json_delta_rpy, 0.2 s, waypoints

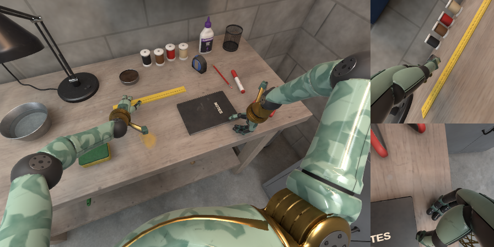R 389 -316 30, 61 44 -66, -54 -39 -75, 31, tips 13 19 104, 18 63 106, 3 63 106. L 581 42 16, 37 7 -93, -91 26 -34, 12, tips 58 -73 73, 25 -95 100, 4 -101 105. Camera 123 -27 586, 50 -18 -85, -35 -94 0

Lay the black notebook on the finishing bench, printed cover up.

{"right": {"position": {"x": -14.6, "y": -10.4, "z": 9.1}, "rotation": {"roll": 0.0, "pitch": -0.1, "yaw": 0.2}, "grip": 0.36, "thumb": {"thumb_x": 0.7, "thumb_y": 0.8, "thumb_z": -0.8}, "index": {"index_x": -1.0, "index_y": -3.1, "index_z": 0.0}, "middle": {"middle_x": 0.0, "middle_y": -2.1, "middle_z": -0.5}}, "left": {"position": {"x": 0.6, "y": 0.4, "z": -3.9}, "rotation": {"roll": -0.2, "pitch": -0.3, "yaw": -0.3}, "thumb": {"thumb_x": 0.6, "thumb_y": -0.6, "thumb_z": -0.5}, "index": {"index_x": 0.0, "index_y": 0.4, "index_z": -0.1}, "middle": {"middle_x": -0.2, "middle_y": 0.1, "middle_z": 0.1}}}
